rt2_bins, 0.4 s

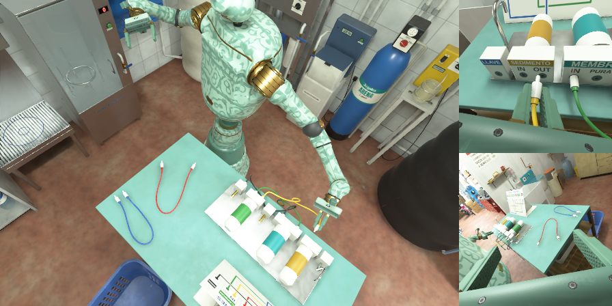R 331 -286 436, 33 89 -31, 86 -41 -29, 110. L 48 770 76, 76 38 -52, 24 -92 -31, 14. Base. Camera 636 741 1186, -36 -38 -85, -82 56 9

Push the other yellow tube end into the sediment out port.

0 128 128 128 128 128 128 0 140 131 102 132 135 127 255 128 128 128
